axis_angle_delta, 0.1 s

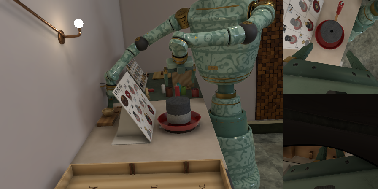R 482 -560 19, 15 -9 -99, -49 -87 0, 26. L 528 42 271, -30 -29 -91, -70 71 1, 110. Base. Camera 1510 770 603, -67 -68 -30, -68 72 -10

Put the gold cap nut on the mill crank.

right position: 0.0 0.0 1.4; rotation: -0.74 -0.67 -0.10 0.1; gripper: 1.8
left position: 0.0 0.0 0.0
base: 0.0 0.0 0.0
